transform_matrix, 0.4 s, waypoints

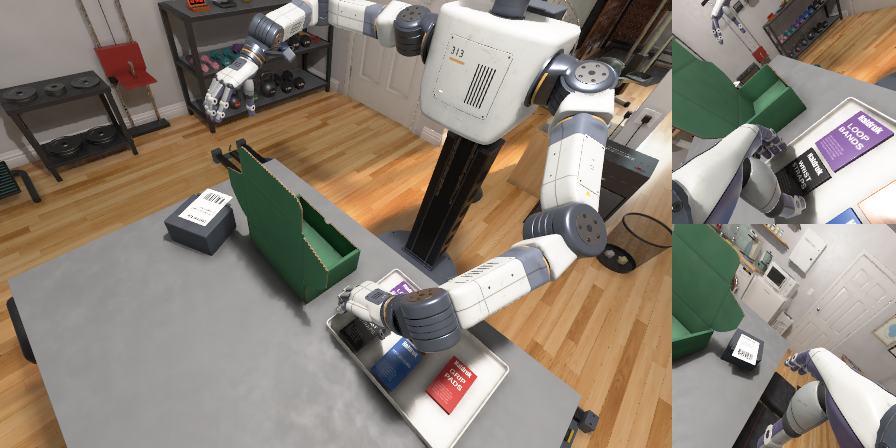R 553 -402 212, 26 5 -97, 95 17 26, 96, tips 15 -12 123, 21 106 124, 4 106 125, -13 107 122, -28 104 102. L 639 187 50, 0 -2 -100, 11 99 -2, 70, tips 15 -4 125, 21 -89 126, 4 -89 125, -12 -90 122, -27 -91 109. Base. Camera 930 329 655, -51 -45 -73, -72 69 8
right matrix: -0.174 0.951 0.257 0.553 0.985 0.167 0.051 -0.402 0.006 0.262 -0.965 0.212; gripper: 0.096; thumb: 0.015 -0.012 0.123; index: 0.021 0.106 0.124; middle: 0.004 0.106 0.125; ring: -0.013 0.107 0.122; little: -0.028 0.104 0.102
left matrix: -0.994 0.108 -0.003 0.639 0.108 0.994 -0.019 0.187 0.001 -0.019 -1.000 0.050; gripper: 0.070; thumb: 0.015 -0.004 0.125; index: 0.021 -0.089 0.126; middle: 0.004 -0.089 0.125; ring: -0.012 -0.090 0.122; little: -0.027 -0.091 0.109
base: 0.000 0.000 0.000

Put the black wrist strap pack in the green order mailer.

right matrix: -0.174 0.951 0.256 0.553 0.985 0.167 0.050 -0.402 0.005 0.260 -0.965 0.212
left matrix: -0.994 0.108 -0.003 0.642 0.109 0.994 -0.019 0.186 0.001 -0.019 -1.000 0.017; middle: 0.004 -0.090 0.125; ring: -0.012 -0.089 0.122; little: -0.028 -0.091 0.109
